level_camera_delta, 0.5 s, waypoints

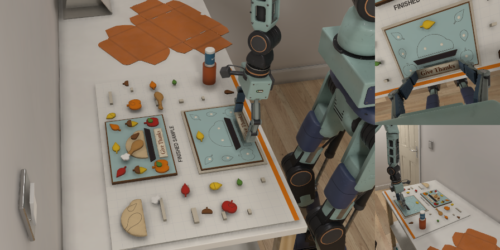R 156 972 1107, -12 99 -3, -19 0 98, 119. Base. Camera 1018, 0 66 75, 100 1 0

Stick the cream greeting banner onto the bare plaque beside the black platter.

R498513501500500500492 B500500500
